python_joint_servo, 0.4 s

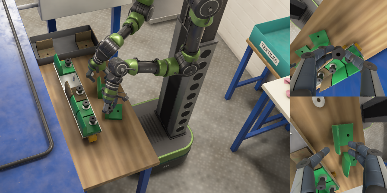R joints -38 1 96 -27 -77 -125, 428 5 957, -12 3 -99, -96 27 12, 46, tips 0 -32 146, 12 31 147, -12 31 147. L joints -6 -7 113 -29 -79 -134, 463 237 1018, 0 0 -100, 74 67 0, 25, tips 0 22 145, 12 -19 146, -12 -20 146. Torso joints 816. Base. Camera 872 1172 2438, -33 -52 -79, -91 41 11
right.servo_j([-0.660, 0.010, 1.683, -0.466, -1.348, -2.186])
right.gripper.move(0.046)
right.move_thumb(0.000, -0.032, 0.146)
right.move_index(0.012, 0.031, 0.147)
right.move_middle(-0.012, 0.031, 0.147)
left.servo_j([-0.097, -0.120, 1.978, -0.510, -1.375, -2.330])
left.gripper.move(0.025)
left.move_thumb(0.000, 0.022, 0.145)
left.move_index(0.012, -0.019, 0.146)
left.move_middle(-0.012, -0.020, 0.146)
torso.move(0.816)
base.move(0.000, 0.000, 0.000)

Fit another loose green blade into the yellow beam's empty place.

right.servo_j([-0.662, 0.021, 1.483, -0.497, -1.179, -2.092])
left.gripper.move(0.010)
left.move_thumb(0.000, 0.000, 0.137)
left.move_index(0.012, 0.000, 0.138)
left.move_middle(-0.012, -0.001, 0.138)
